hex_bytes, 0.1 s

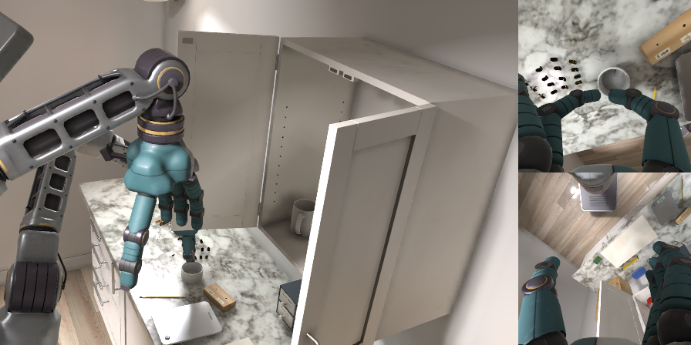R -143 595 864, 0 100 0, 28 0 96, 202, tips 0 -119 232, 37 116 235, 0 116 235, -37 116 235. L -146 1209 1697, 16 98 11, 5 10 -99, 14, tips 0 23 208, 37 -164 207, 0 -20 210, -37 -164 207. Camera 1311, 5 43 90, 99 -10 0

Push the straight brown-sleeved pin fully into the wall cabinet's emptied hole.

8008008008008008000008008008008008008008008008008008008007FD7F67ED80D7DD7CAED1800800800800800800800800800800800800
